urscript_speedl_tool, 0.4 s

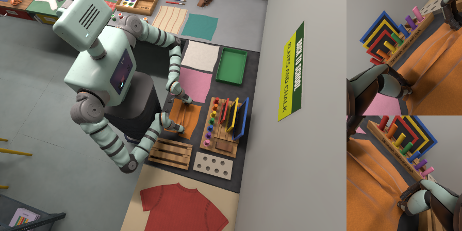R -22 1035 287, 0 100 0, 95 0 -31, 0, tips 15 37 102, 17 50 105, 2 45 105. L 34 1032 470, -1 100 0, -95 -1 31, 0, tips 14 -33 105, 18 -41 105, 3 -38 103. Base. Camera 1049, -6 93 36, 100 6 0

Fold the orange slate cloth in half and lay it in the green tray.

speedl(in_tool([0.001, 0.002, -0.048, 0.00, 0.00, 0.00]), a=5) # right
rq_move(255) # right
set_thumb([0.000, 0.000, 0.000]) # right
set_index([0.000, 0.000, 0.000]) # right
set_middle([0.000, 0.000, 0.000]) # right
speedl(in_tool([-0.002, -0.002, -0.051, 0.01, -0.02, 0.00]), a=5) # left
rq_move(255) # left
set_thumb([0.000, 0.000, 0.000]) # left
set_index([0.000, 0.000, 0.000]) # left
set_middle([0.000, 0.000, 0.000]) # left
set_base([0.000, 0.000, 0.000])
